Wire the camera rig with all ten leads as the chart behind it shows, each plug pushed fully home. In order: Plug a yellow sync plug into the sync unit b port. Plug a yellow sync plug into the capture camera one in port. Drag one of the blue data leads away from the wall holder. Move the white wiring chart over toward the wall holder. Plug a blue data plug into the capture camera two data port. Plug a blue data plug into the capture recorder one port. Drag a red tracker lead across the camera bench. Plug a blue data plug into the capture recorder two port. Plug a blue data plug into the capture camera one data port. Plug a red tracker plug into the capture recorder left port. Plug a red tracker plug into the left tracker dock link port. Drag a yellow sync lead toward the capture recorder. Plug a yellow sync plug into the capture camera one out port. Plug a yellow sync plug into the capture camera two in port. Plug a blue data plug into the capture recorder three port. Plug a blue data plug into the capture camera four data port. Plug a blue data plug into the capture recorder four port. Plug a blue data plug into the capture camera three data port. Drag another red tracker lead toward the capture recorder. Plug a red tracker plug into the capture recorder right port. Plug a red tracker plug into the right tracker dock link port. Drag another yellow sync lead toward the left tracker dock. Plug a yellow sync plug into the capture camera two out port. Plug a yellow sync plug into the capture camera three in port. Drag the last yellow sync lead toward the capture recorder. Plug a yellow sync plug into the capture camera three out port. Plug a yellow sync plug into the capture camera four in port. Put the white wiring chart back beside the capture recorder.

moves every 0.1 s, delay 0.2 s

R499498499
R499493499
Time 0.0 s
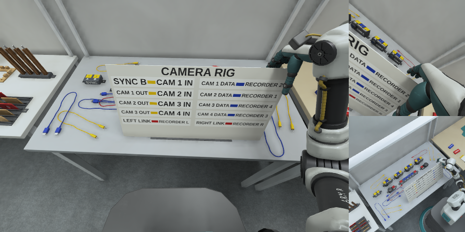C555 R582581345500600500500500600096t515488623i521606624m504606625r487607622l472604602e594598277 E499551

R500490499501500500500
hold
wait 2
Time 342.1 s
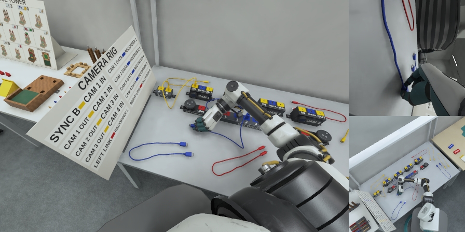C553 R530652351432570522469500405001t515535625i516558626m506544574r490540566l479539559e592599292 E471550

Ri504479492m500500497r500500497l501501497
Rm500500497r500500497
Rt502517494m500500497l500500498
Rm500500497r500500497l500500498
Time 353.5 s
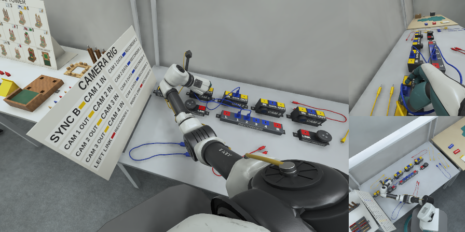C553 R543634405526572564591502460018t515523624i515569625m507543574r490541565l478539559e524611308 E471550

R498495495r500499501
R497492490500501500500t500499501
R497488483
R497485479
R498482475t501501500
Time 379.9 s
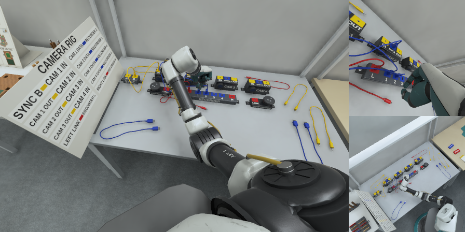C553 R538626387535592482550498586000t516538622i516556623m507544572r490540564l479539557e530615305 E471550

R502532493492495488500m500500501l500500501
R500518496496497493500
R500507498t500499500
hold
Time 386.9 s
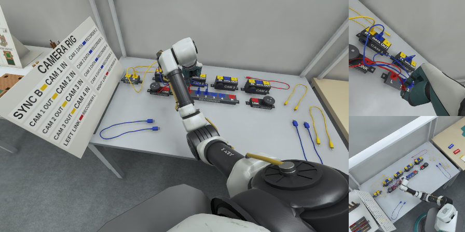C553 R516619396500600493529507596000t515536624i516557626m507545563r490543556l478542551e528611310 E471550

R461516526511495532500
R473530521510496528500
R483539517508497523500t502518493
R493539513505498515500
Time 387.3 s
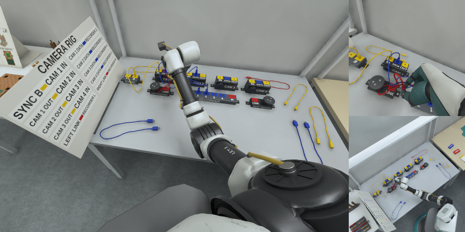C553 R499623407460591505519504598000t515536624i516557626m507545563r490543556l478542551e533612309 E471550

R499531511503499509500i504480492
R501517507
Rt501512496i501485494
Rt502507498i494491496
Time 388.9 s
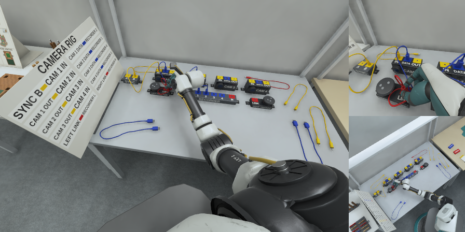C553 R495641411437577510516501599000t514535624i516557626m507545563r490543556l478542551e539617303 E471550

R503498509
R503498511
R503498512
R502499511
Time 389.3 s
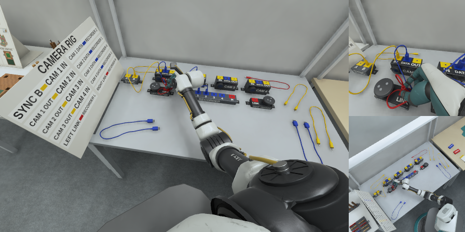C553 R496641413437577510516501599001t515535624i516557626m507545563r490543556l478542551e538615306 E471550

R502497508
R501498504
R500498501
hold
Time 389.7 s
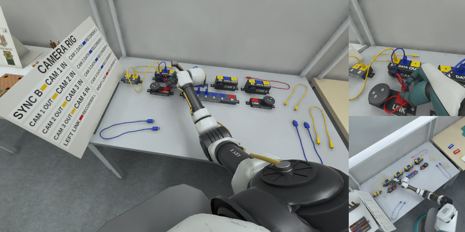C553 R497642417437577509516501599001t515535624i516557626m507545563r490543556l478542551e537612309 E471550

hold
hold
R499497497
R498497495
R497497491
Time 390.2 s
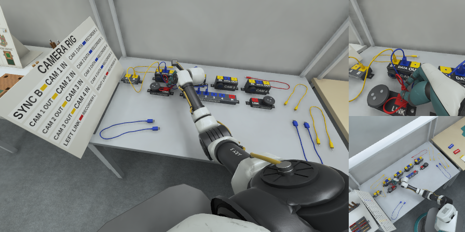C553 R497642418437577510516501599001t515535624i516557626m507545563r490543556l478542551e537612309 E471550

R496498488
R496498486
R497498485
R499498485500500501500
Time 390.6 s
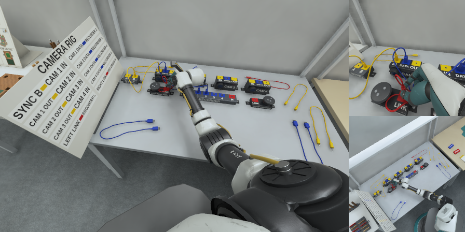C553 R496641414437577510516501599001t515535624i516557626m507545563r490543556l478542551e538615306 E471550

R499499485t501510497i502489497
R500498486i502490497
R500498486
R500498488
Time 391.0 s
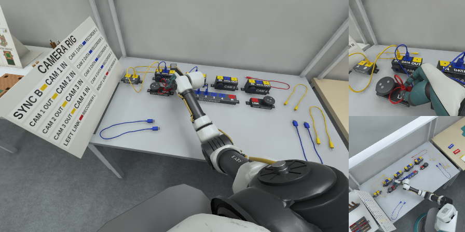C553 R495641409437577510516501599001t515535624i516557626m507545563r490543556l478542551e540618302 E471550

R500499490
hold
hold
hold
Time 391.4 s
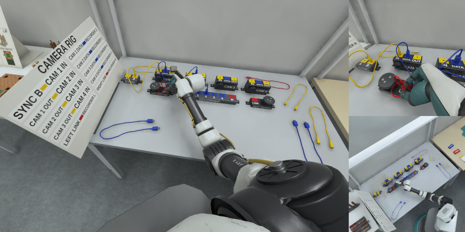C553 R495641406437577510516501599000t515535624i517557626m507545563r490543556l478542551e541620299 E471550

hold
R499498493
R499499488
R498500485
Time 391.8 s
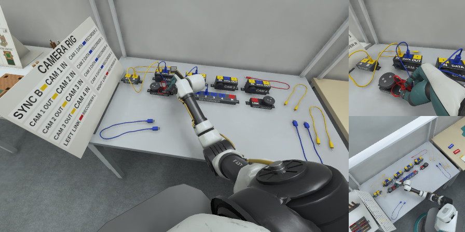C553 R495641405436577509516501599000t515535624i517557626m507545563r490543556l478542551e541620299 E471550

R498501485
R497503484
R497505482
R496505480
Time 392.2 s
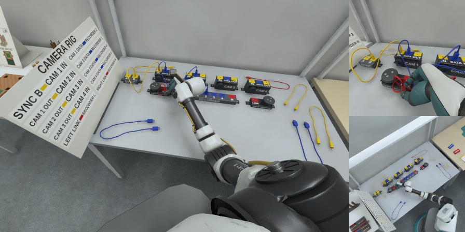C553 R495642400437577510516501599000t515535624i517557626m507545563r490543556l478542551e543623294 E471550

R496504477
R496502476
R496499476
R496499479
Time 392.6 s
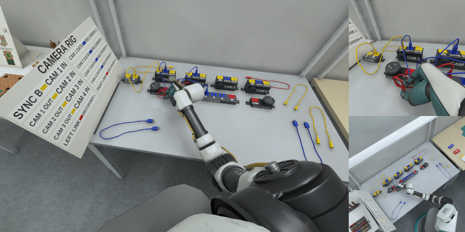C553 R493645392437577510516501599000t515535624i517557626m507545563r490543556l478542551e543626287 E471550

R497498482
R498498489
hold
hold
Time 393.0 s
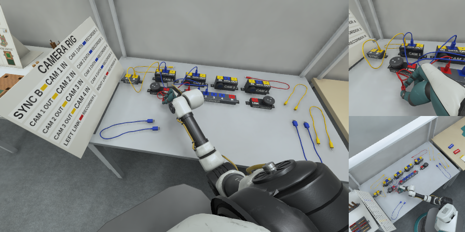C553 R492645385437577510516501599000t515535624i517557626m507545563r490543556l478542551e543628282 E471550

hold
hold
R500498499
R499498495
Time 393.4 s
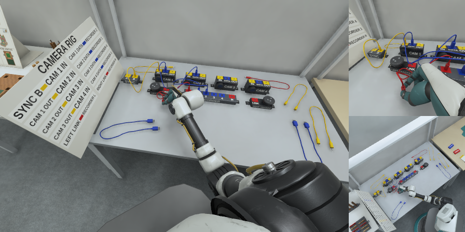C553 R492645385436577510516501599000t515535624i517557626m507545563r490543556l478542551e543628281 E471550

R497498488
R494497480
R492497474
R492496473
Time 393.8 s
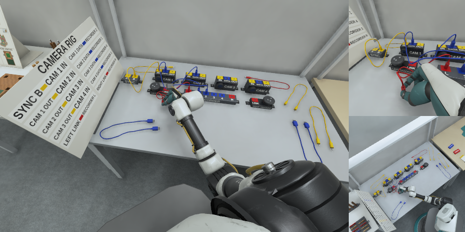C553 R491645382436577510516501599000t515535624i517557626m507545563r490543556l478542551e543629278 E471550

R492497475
R494497481
hold
R499499496
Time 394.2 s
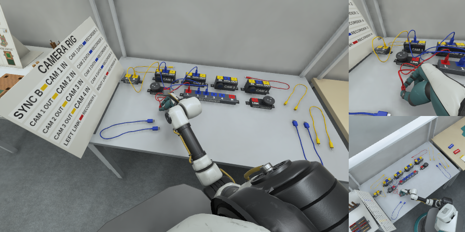C553 R488644373436577510516501599000t515535624i517557626m507545563r490543556l478542551e540632271 E471550

hold
hold
hold
R500492503
R501487508
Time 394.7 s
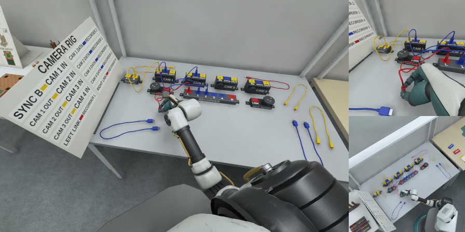C553 R488644372436577510516501599000t515535624i517557626m507545563r490543556l478542551e540632270 E471550

R503481517
R504481525
R506483535
R507488541
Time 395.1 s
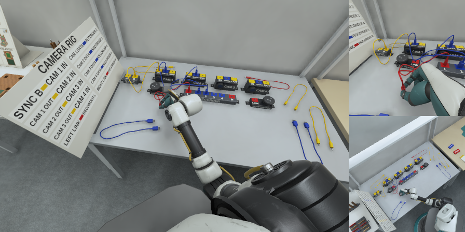C553 R489639378436577510516501599000t515535624i517557626m507545563r490543556l478542551e541630277 E471550

R508492546
R508496547
R508499545t501511497i501488496
R508501540t501513496i501486495
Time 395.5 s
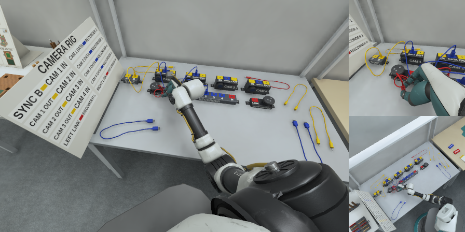C553 R492636395436577509516501599000t515535624i517557626m507545563r490543556l478542551e542624292 E471550

R507501534t501515495i502485494m500500499
R505501527t502516495i503483494
R503498521t502518494i503482493
R501494516t501513496i502487495l500500499
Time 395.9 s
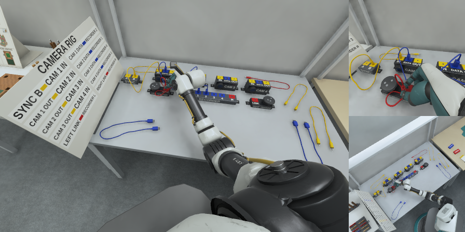C553 R495637409436577509516501599000t515535625i516556626m507545563r490543556l478542551e540617302 E471550

R500493509t501510498i502491497
Rt501510497
Rm500500501l500500501
Ri501490497
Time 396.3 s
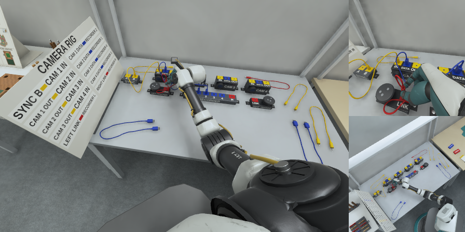C553 R496636413436577509516501599001t514535625i516556626m507545563r490543556l478542550e539614306 E471550

hold
R499502498500500498500
R499507497501500495500
R499510496502500495500
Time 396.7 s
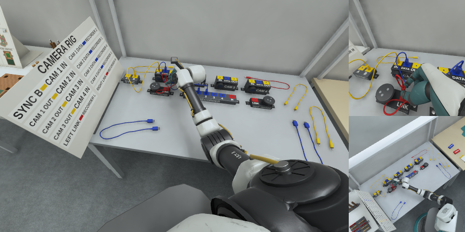C553 R496636413437577510516501599000t514535625i516557626m507545563r490543556l478542551e539615306 E471550

R500509497
R500508498
R500507499
R500506499
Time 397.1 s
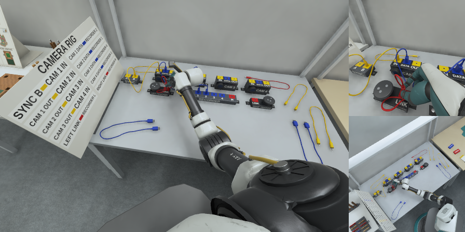C553 R496640413440580511516499599000t514535625i516557626m507545563r490543556l478542551e538616305 E471550

R500503499
R499502498
R499501498
Rt501512497i502487496
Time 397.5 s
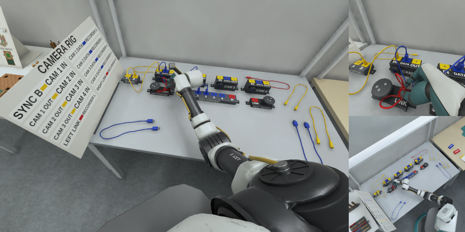C553 R496642413440579511516498599000t514536625i516557626m507545563r490543556l478542551e537616305 E471550

Rt502513496i503486495l501500500
Rt502515495i503484494m500500499
Rt502517494i503482493
Rt502519493i503481492
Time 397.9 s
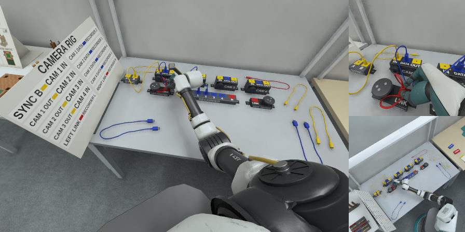C553 R496642413440579511516498599000t515536625i517556626m507545563r490543556l478542551e537616305 E471550

R500501499t502520493i503480492
R499503499t502519493
R499504499500499500500i493484493
R499504499500496500500t503506498i495497498
